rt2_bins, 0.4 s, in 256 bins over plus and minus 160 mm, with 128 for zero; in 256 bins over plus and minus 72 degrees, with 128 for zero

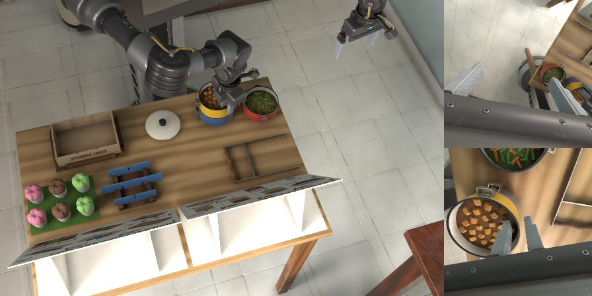R 382 48 100, -1 0 -100, 98 18 -1, 23. L 496 394 331, 0 0 -100, 0 -100 0, 110. Base. Camera 1167 -431 1475, -42 25 -87, 46 89 3

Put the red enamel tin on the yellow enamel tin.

0 129 133 150 128 128 109 196 128 128 128 128 128 128 0 128 128 128
